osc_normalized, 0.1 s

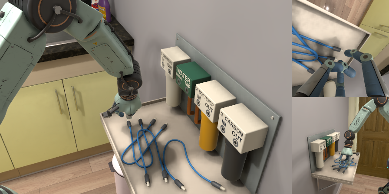R 406 332 896, 1 39 -92, 3 92 39, 30, tips 0 27 107, 18 10 147, -18 10 147. Camera 270 -487 1564, 20 79 -58, 97 -26 -2

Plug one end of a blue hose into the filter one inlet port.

[0.002, -0.004, -0.013, 0.000, 0.000, 0.000, 0.57, 0.000, 0.000, 0.000, 0.000, 0.000, 0.000, 0.000, 0.000, 0.000]
